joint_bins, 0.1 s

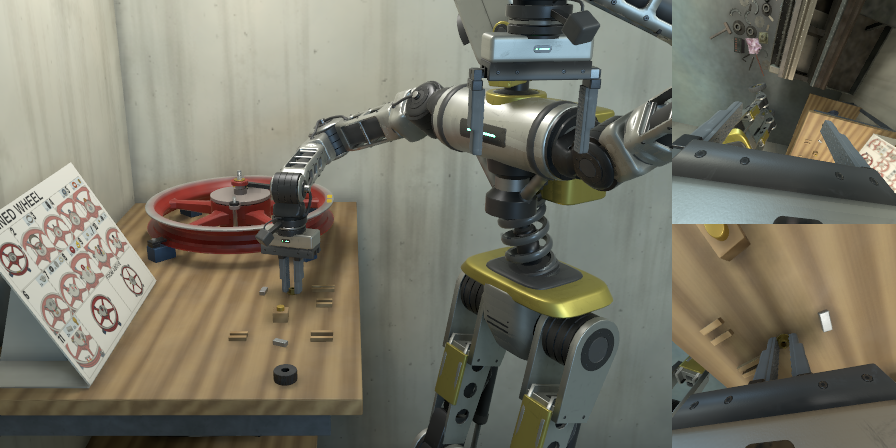R joints 37 67 -57 119 -114 85 6, 344 -288 16, 0 0 -100, 67 -74 0, 16. L joints 161 60 -126 95 -55 115 -86, 340 350 433, 0 0 -100, 89 -46 0, 110. Torso joints 465. Base. Camera 930 961 616, -46 -83 -32, -87 49 -1

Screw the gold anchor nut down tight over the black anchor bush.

128 128 128 128 128 128 128 1 128 128 128 128 128 128 128 255 128 128 128 128
